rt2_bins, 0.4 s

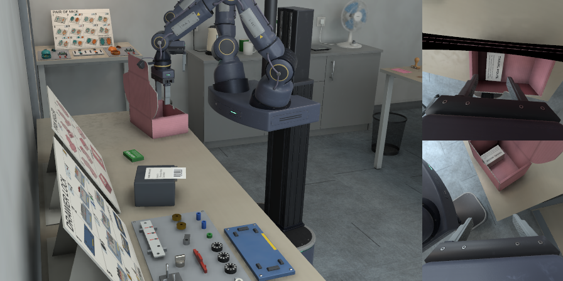R 277 -293 181, 23 40 -89, 87 -50 0, 90. L 451 -26 132, 0 0 -100, -1 -100 0, 64. Base. Camera 1228 1650 659, -48 -80 -35, -86 51 1

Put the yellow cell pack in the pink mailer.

0 128 128 128 128 128 128 46 127 198 138 129 120 144 106 128 128 128
